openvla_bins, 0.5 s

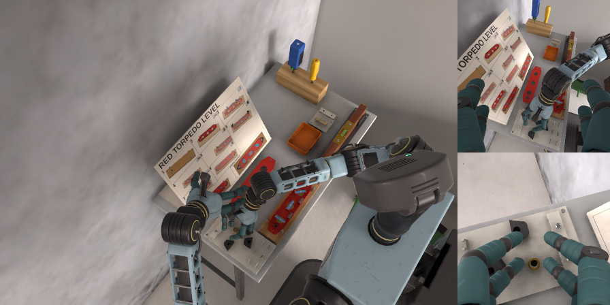R 12 254 1414, -41 70 58, -61 -68 40, 24, tips 19 -20 131, 19 20 131, -19 20 131, -19 -20 131. L -25 92 1118, 34 -32 88, 93 25 -27, 112, tips 19 66 131, 19 -66 131, -19 -66 131, -19 66 131. Base. Camera 2204, -3 -48 -88

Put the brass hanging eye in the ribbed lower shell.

128 129 130 128 128 128 34 128 132 128 128 123 128 128 124 129 128 132 128 128 128 128 128 128 128 255 128 128 128 128 128 128 128 128 128 128 128 128 128 128 128
